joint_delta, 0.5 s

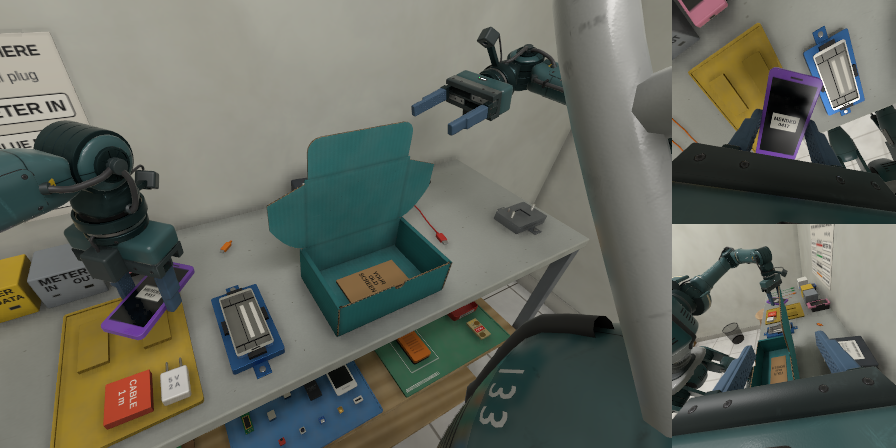R joints 105 45 -102 57 -9 88 -84, 548 -203 287, -12 95 -30, 99 12 0, 84. L joints 121 58 -116 105 -76 86 8, 444 295 130, 1 1 -100, -57 -82 -2, 58. Torso joints 293. Base. Camera 79 184 499, 72 -31 -62, -37 -93 4

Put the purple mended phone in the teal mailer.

R500500500501500499500500 L468442555565510487279490 B500500500
